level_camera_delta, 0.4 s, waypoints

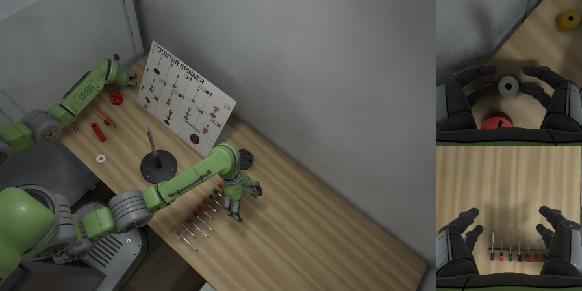R 176 971 240, 39 87 -31, -61 0 -79, 103, tips 18 -60 147, 18 59 147, -18 59 147, -18 -59 147. L -349 1108 838, 0 88 47, 100 0 0, 40, tips 18 28 130, 18 -28 130, -18 -28 130, -18 28 130. Base. Camera 1938, 7 90 43, 100 -8 0

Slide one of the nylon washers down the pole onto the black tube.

R500500500500500500501t500500500i500500500m500500500r500500500 L500500500500500500487t500494500i500508500m500508500r500492500 B500500500
